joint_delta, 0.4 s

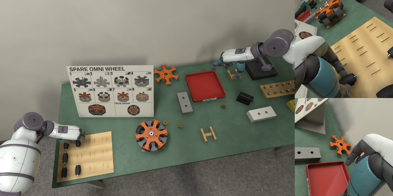R joints 149 68 -111 96 109 -54 -16, 780 -383 992, 1 0 -100, 77 64 1, 56, tips 22 6 153, 21 110 154, 9 54 92. L joints 120 55 -94 68 128 -82 -94, 786 406 811, 1 0 -100, 21 98 0, 7, tips 21 -37 152, 24 -75 155, 9 -54 88. Torso joints 319. Base. Camera 396 148 1687, 48 -16 -86, -36 -93 -3

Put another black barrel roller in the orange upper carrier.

R499501499501500501500499t500500500i500501500m500500500 L538514498524513489531493t501491497i501510496m500500495 T502 B500500500
